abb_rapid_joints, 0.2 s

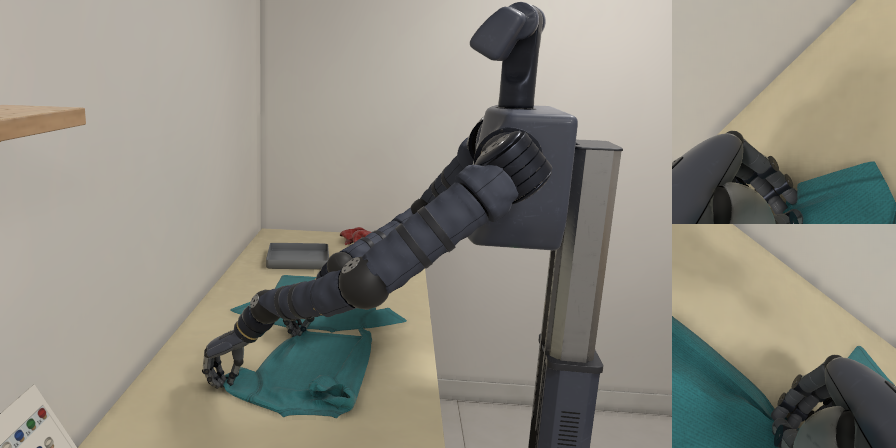R joints 31 35 -66 85 9 -53 69, 537 -189 15, 1 1 -100, 100 -8 0, 0, tips 16 48 118, 20 60 124, 4 57 123, -12 57 122, -28 59 110. L joints 49 15 -78 53 24 -40 56, 646 102 16, 1 0 -100, -100 8 -1, 2, tips 15 -36 124, 21 -55 126, 4 -51 126, -12 -54 122, -28 -56 109. Torso joints 850. Base. Camera 203 1395 726, 15 -96 -24, -99 -16 3
T_ROB_R: MoveAbsJ [31.4,35.2,-66.5,85.3,8.7,-53.3,69.2], vmax, fine, tool0;
T_ROB_R: g_MoveTo 0.0;
T_ROB_R: Set_thumb [16.1,48.4,118.5];
T_ROB_R: Set_index [20.2,59.6,124.3];
T_ROB_R: Set_middle [3.9,56.5,123.4];
T_ROB_R: Set_ring [-12.2,57.2,121.7];
T_ROB_R: Set_little [-28.0,59.2,109.5];
T_ROB_L: MoveAbsJ [48.8,15.4,-77.6,53.2,23.8,-40.1,55.8], vmax, fine, tool0;
T_ROB_L: g_MoveTo 2.4;
T_ROB_L: Set_thumb [15.2,-35.7,124.4];
T_ROB_L: Set_index [20.8,-54.6,125.5];
T_ROB_L: Set_middle [3.8,-51.5,125.8];
T_ROB_L: Set_ring [-12.5,-54.4,121.6];
T_ROB_L: Set_little [-28.1,-56.4,109.0];
Set_torso [849.9];
Set_base [0.0,0.0,0.0];

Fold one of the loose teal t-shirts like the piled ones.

T_ROB_R: MoveAbsJ [31.1,35.2,-66.5,85.4,8.6,-53.4,69.4], vmax, fine, tool0;
T_ROB_R: Set_thumb [18.3,59.8,113.8];
T_ROB_R: Set_index [20.6,45.5,119.6];
T_ROB_R: Set_middle [4.4,52.1,121.8];
T_ROB_R: Set_ring [-12.2,55.2,121.7];
T_ROB_R: Set_little [-28.0,56.7,109.5];
T_ROB_L: MoveAbsJ [48.4,15.7,-77.7,53.6,23.5,-40.3,56.1], vmax, fine, tool0;
T_ROB_L: g_MoveTo 0.0;
T_ROB_L: Set_thumb [15.2,-40.7,124.4];
T_ROB_L: Set_index [20.8,-49.1,125.0];
T_ROB_L: Set_middle [3.8,-46.3,125.8];
T_ROB_L: Set_ring [-12.5,-49.4,121.6];
T_ROB_L: Set_little [-27.5,-51.4,109.0];
